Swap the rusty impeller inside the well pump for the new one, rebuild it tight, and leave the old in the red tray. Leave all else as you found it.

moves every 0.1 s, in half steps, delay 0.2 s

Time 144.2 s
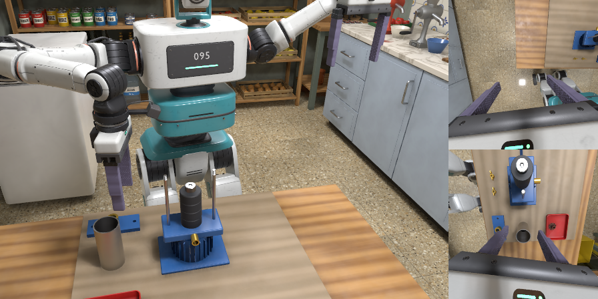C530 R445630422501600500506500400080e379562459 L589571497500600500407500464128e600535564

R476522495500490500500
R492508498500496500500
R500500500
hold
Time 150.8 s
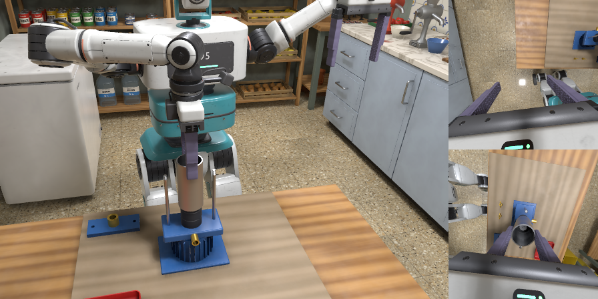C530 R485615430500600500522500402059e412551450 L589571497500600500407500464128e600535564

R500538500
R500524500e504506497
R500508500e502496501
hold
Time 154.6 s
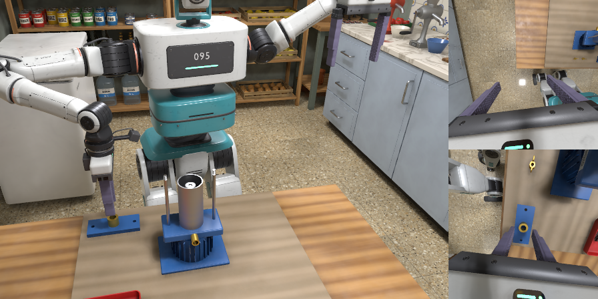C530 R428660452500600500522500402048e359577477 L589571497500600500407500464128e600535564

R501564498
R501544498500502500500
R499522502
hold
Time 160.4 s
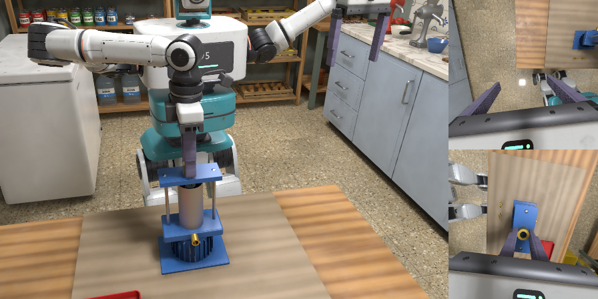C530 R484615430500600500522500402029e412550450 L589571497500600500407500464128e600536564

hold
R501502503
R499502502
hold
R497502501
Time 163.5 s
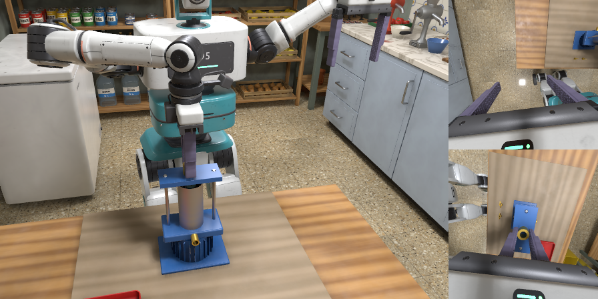C530 R484615430500600500521500402029e412550450 L590571497500600500407500464128e600535564

R502498496
R503498499
R502498501
R501498503
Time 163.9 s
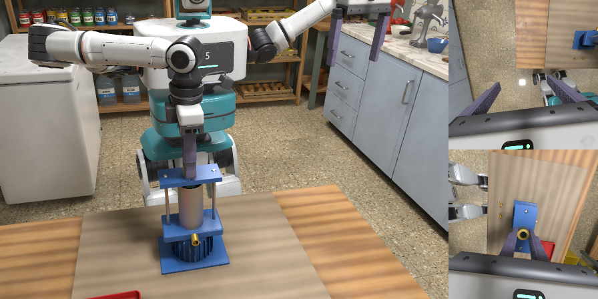C530 R484615430500600501521501402029e412551450 L589571497500600500407500464128e600535564

R498498504
R499500502
R498500499
R498500499
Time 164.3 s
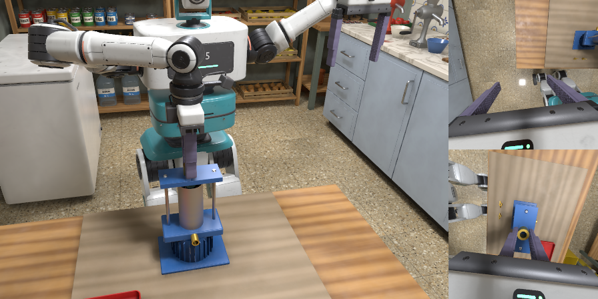C530 R484616430500600500522500402029e412551450 L589571497500600500407500464128e600535564

hold
hold
R500504500
R500510500
R500508500
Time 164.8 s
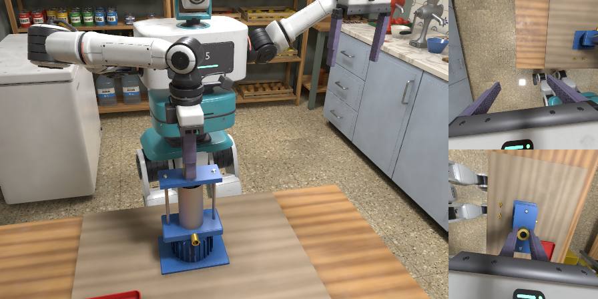C530 R484616430500600500522500402029e412551450 L589571497500600500407500464128e600535564

hold
hold
R500500500500500500511
hold
hold
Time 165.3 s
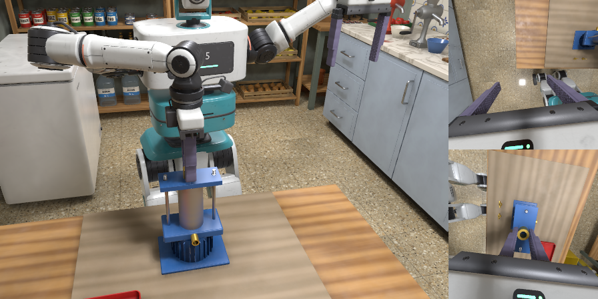C530 R484618430500600500522500402029e412552450 L589571497500600500407500464128e600535564

hold
R499494502
R499468502
R500438504
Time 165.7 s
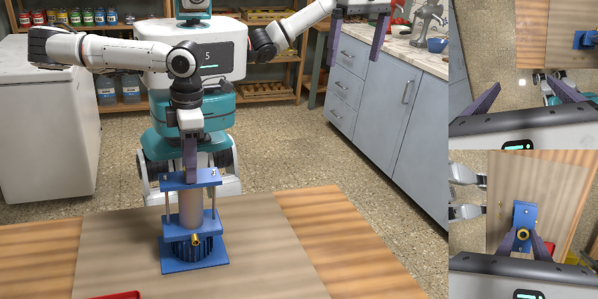C530 R484618430500600500522500402040e412552450 L589571497500600500407500464128e600535564

R503426524500498500500
R506434546500496500503
R508472569499496502500e500472513
R509514579499496502500
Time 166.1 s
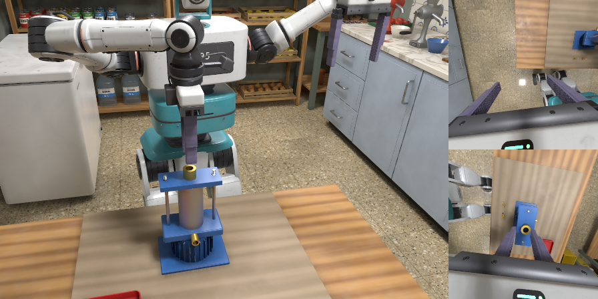C530 R485605433500600500523500403040e412547452 L589571497500600500407500464128e600535564

R509556563500496500500
R505584543503494499500
R503598533
R504598531502496501500e505532485
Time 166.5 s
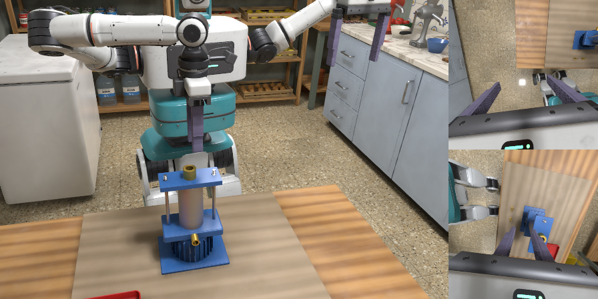C530 R487611448500600499526499403043e412545453 L589571497500600500407500464128e600535564

R504596531500496500500e513530487
R506596532501496498500e513534487
R504596531501496498500
R504596531500494500500
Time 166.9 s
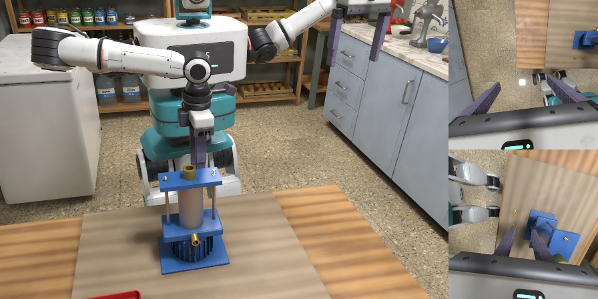C530 R488632455499600500529500404043e414552449 L589571497500600500407500464128e600535564

R504596531
R504594531500496500500
R503580526
R501562521501496498500
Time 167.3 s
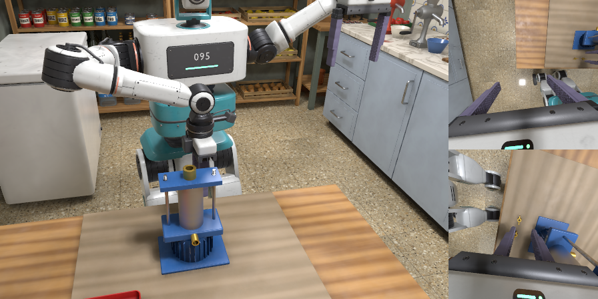C530 R489654462499600500532500405043e419561446 L589571497500600500407500464128e600535564

R501534512
hold
hold
hold
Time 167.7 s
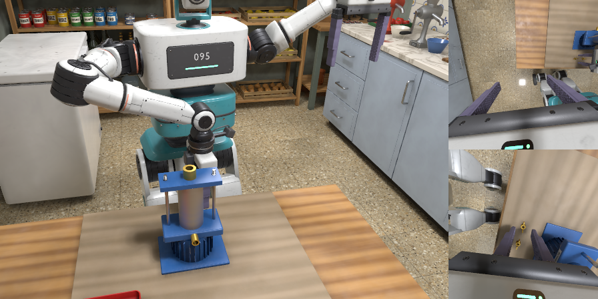C530 R489665466500600500535501406043e423569445 L589571497500600500407500464128e600535564

hold
R500530500498502499500e513510500
R500560500498504499500
R499558502500504500500
R500540500
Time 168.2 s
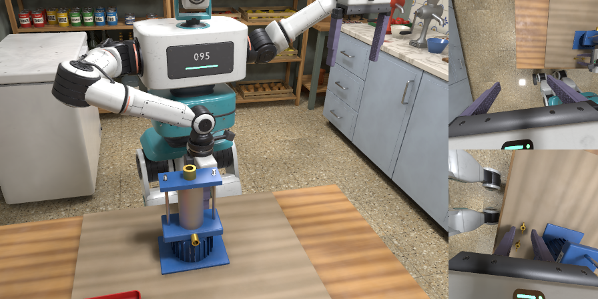C530 R489669466500600500534500406043e424569445 L589571497500600500407500464128e600535564

R500520500
hold
hold
R500500500500500500460
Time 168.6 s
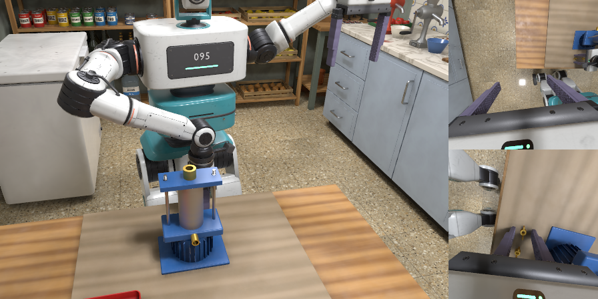C530 R489677466500600500532500405043e426575444 L589571497500600500407500464128e600535564

R500500500500500500460
R500500500500500500460
hold
R500500500500500500473
hold
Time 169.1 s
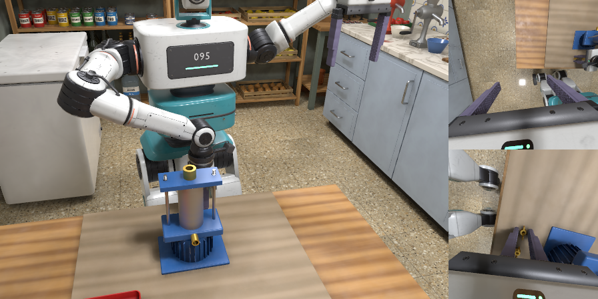C530 R489677466500600500532500405017e426575444 L589571497500600500407500464128e600535564

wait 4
R500484500
R500464500
R503436495
R504414488500502500500
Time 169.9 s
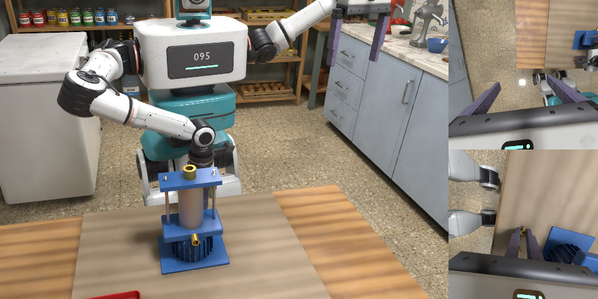C530 R489675466500600500532500405016e426574444 L589571497500600500407500464128e600535564

R505404480502504501500
R506402474502504501500e486448511
R508402471500504500500e489448512
R509404469499504502500e489454512
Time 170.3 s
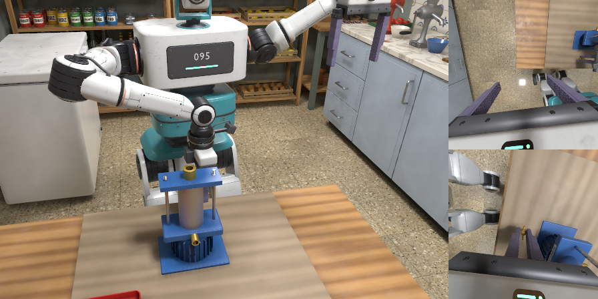C530 R490658463500600500531500405016e421565445 L589571497500600500407500464128e600535564

R508404471499504502500e492462512
R508404471500504500500e493458514
R508404471e497460514
R510404471500502500500
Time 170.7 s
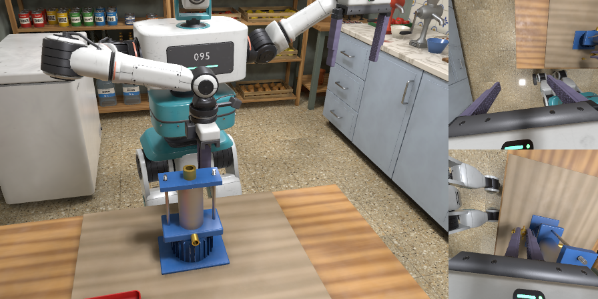C530 R492637457500600500528500404016e419555448 L589571497500600500407500464128e600535564

R511404470500504500500
R510406467499504502500
R514422451499504502500
R520448434500504500500
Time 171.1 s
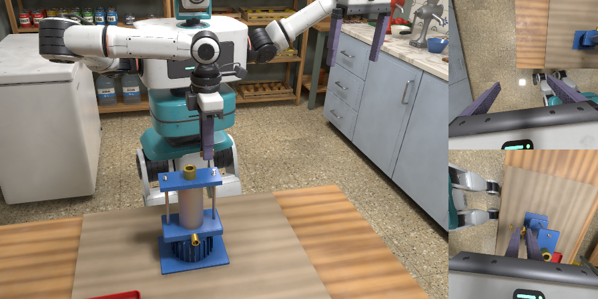C530 R494615450500600500526500403016e418547451 L589571497500600500407500464128e600535564

R520496429500504500500
R516538441498504499500
R510550467
R504542488
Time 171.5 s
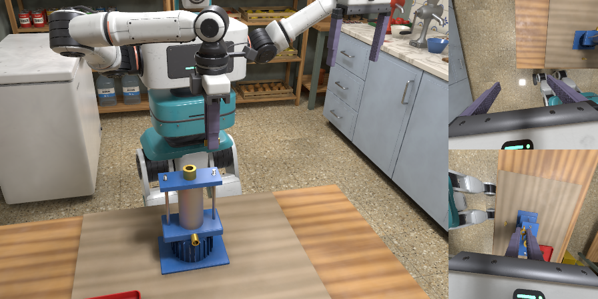C530 R497604437499600501523501403016e424545452 L589571497500600500407500464128e600535564

R498524499
R500508500e499496502
hold
hold
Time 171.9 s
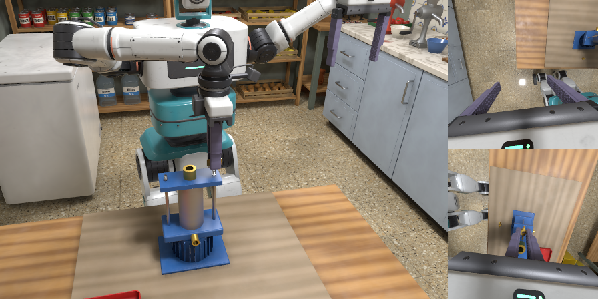C530 R498613433500600500522500402016e425549450 L589571497500600500407500464128e600535564

R500502500
R500508500
R500516500
R500520500
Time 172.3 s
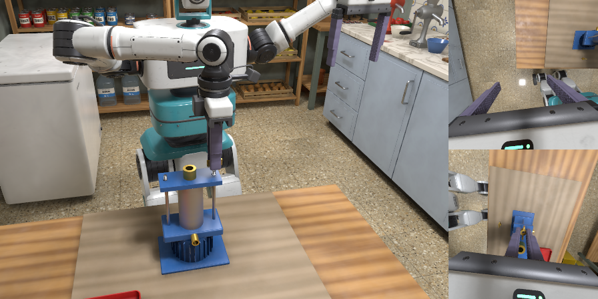C530 R498613433500600500522500402016e425549450 L589571497500600500407500464128e600535564

R499514502
hold
hold
hold
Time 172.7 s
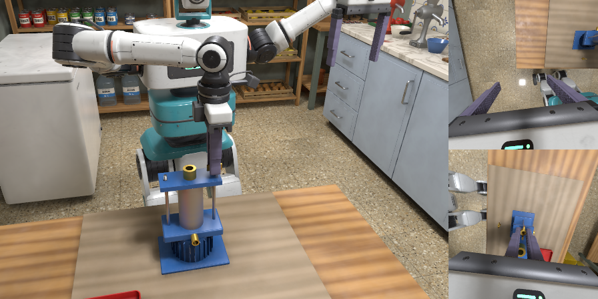C530 R498616433500600500522500402016e425550450 L589571497500600500407500464128e600535564

hold
hold
R502500501
hold
hold
R502500501500500500510
R502500501500500500509
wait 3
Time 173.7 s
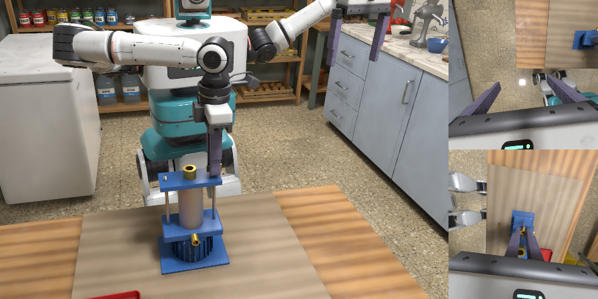C530 R498617433500600499522500402016e425550450 L589571497500600500407500464128e600535564

hold
R500486500
R500462500
R500454500500500500475
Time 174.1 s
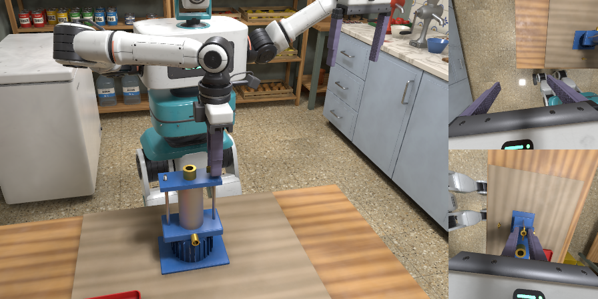C530 R498617433500600500522500402025e425550450 L589571497500600500407500464128e600535564

R499468502
R496486507
R496494512
R497496514
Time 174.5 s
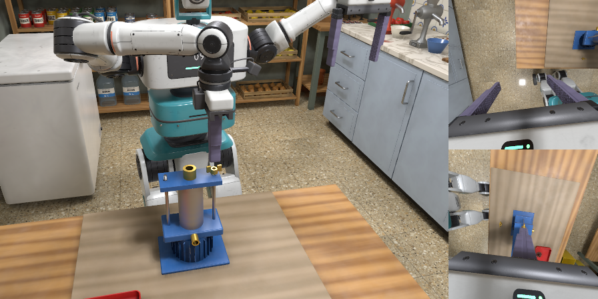C530 R498609433500600500522500402000e426547451 L589571497500600500407500464128e600535564

R497500514
R495502513
R495504513
R498508513
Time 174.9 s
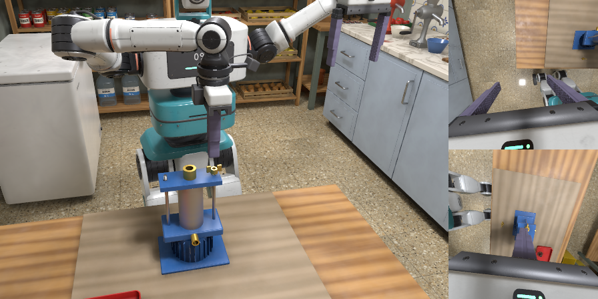C530 R498608436500600500522500402000e424546451 L589571497500600500407500464128e600535564

R500512509
R498518504
R497526501
R511524496
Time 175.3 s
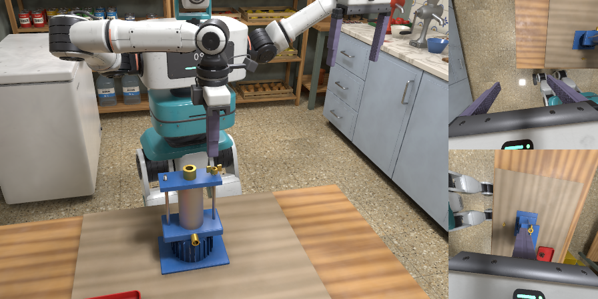C530 R497610439500600500522500402000e423547451 L589571497500600500407500464128e600535564

R536512491
R542502479
R529500461
R506500452
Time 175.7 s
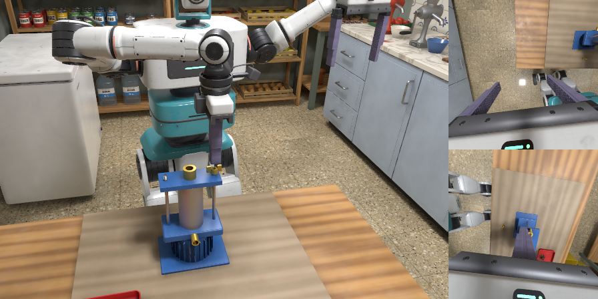C530 R500614438500600500522500402000e426549450 L589571497500600500407500464128e600535564

R481502454
R462500469
R450500493e451492500
R453500517
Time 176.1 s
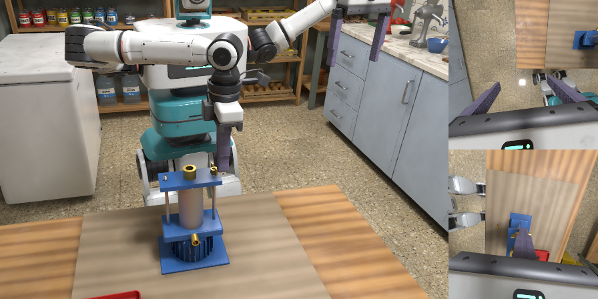C530 R502614429500600500522500402000e430551450 L589571497500600500407500464128e600535564

R469500538
R492500547
R516500548
R537500532
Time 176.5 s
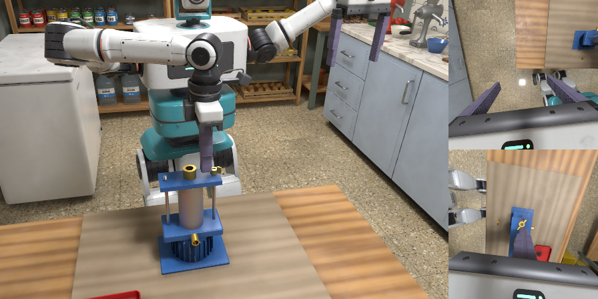C530 R493614431500600500521499402000e420549450 L589571497500600500407500464128e600535564

R550500512
R547500486
R532500463
R509500451
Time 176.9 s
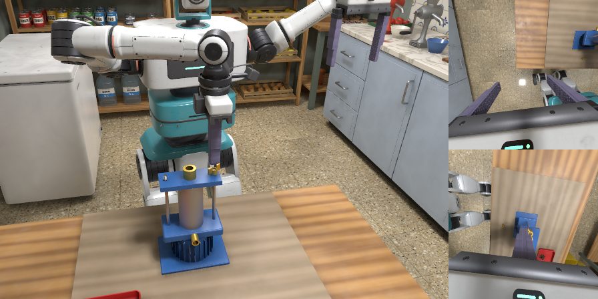C530 R500614438500600500522500402000e426548450 L589571497500600500407500464128e600535564

R484502452
R463502466
R451500486
R453500514
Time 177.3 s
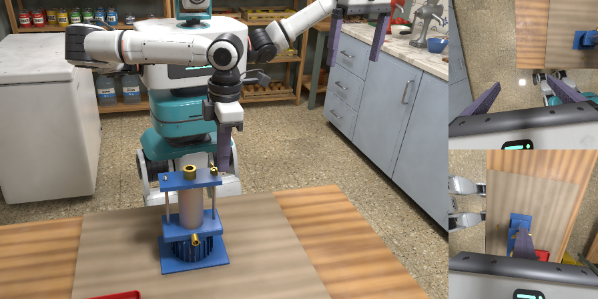C530 R502614429500600501522501402000e430551450 L590571497500600500407500464128e600535564

R466500537e458488503
R487500547e479486505
R513500549
R536500536
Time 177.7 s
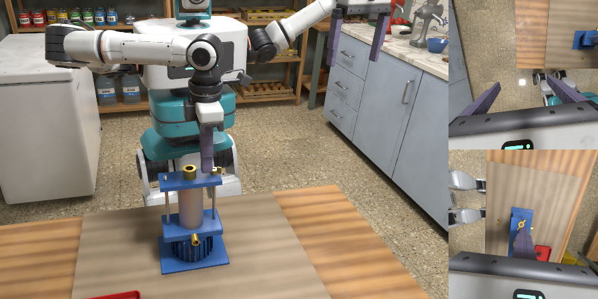C530 R493615431500600500522499402000e420550450 L589571497500600500407500464128e600535564

R549500514
R548500489
R535502466
R515502454
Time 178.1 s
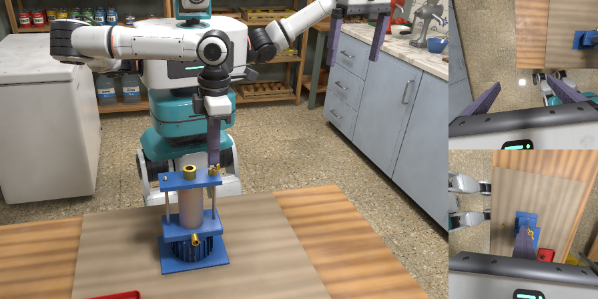C530 R499614438500600500522500402000e425548450 L589571497500600500407500464128e600535564

R490500450
R467500463
R452500485
R451500509
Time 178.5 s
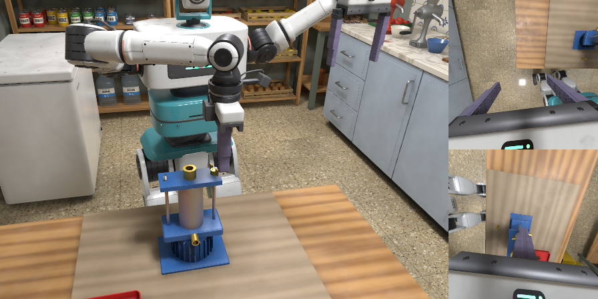C530 R503615430500600500522501402000e431550450 L589571497500600500407500464128e600535564

R461500532
R484500546
R510500552e502486505
R532500539e529486506
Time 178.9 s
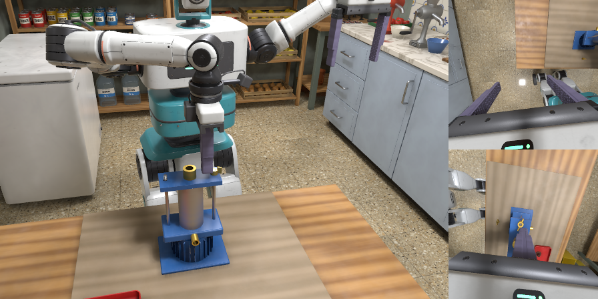C530 R493615431500600500522499402000e420550449 L589571497500600500407500464128e600535564

R547500517
R550500494
R539502471
R516502454
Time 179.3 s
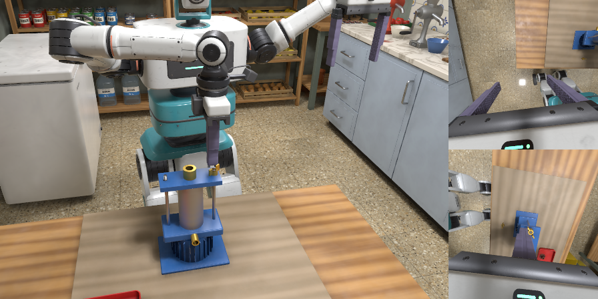C530 R499615438500600499522500402000e425548450 L589571497500600500407500464128e600535564

R492500449
R471500461
R454500479
R451500504
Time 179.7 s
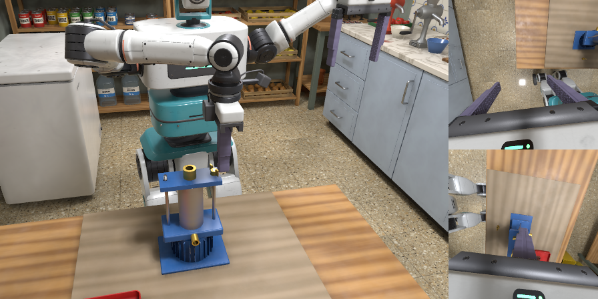C530 R503615430500600500522501402000e431550450 L589571497500600500407500464128e600535564

R459500528
R482500545
R505500552
R528500541
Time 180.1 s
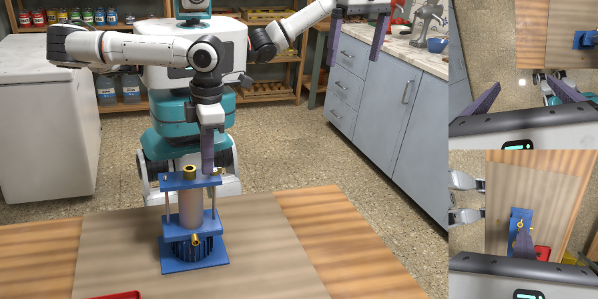C530 R494615430500600500522500402000e421550449 L589571497500600500407500464128e600535564

R546502521
R543502508
R521500502
hold
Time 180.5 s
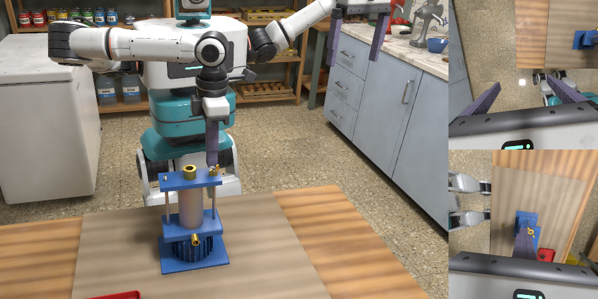C530 R498615438500600500522500402000e424549450 L589571497500600500407500464128e600535564

hold
hold
hold
R499500497
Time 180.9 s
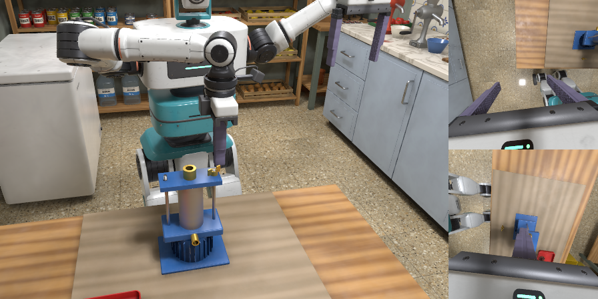C530 R501615439500600500522500402000e427549450 L589571497500600500407500464128e600535564

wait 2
R499482497e499486506
R496460500500500500540
R477448520500500500540
R454454537500502500540
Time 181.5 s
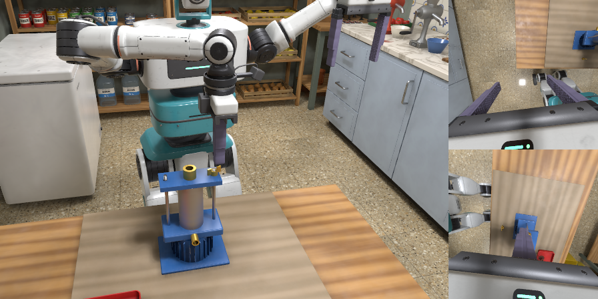C530 R501612438500600500522500402000e427548450 L589571497500600500407500464128e600535564

R442494549500502500540
R439542550500502500526
R451580540
R465598529502502501500e467532490
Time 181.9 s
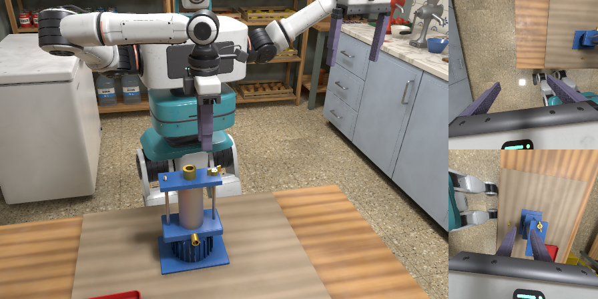C530 R491608447500600499521499402043e418544452 L589571497500600500407500464128e600535564

R471604526e479534489
R472604524e481538488
R472604524500502500500
R470604523
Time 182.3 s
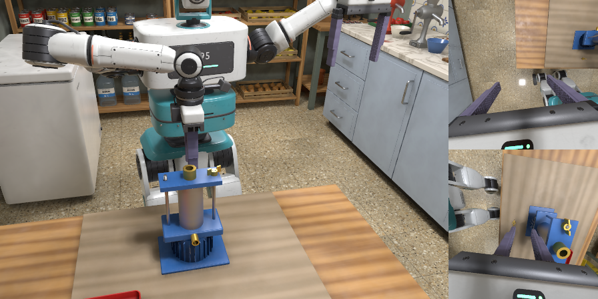C530 R483629454500600500520500402043e409551450 L589571497500600500407500464128e600535564

R470602523500502500500
R472600524
R476586521e499538493
R480568517e498528495
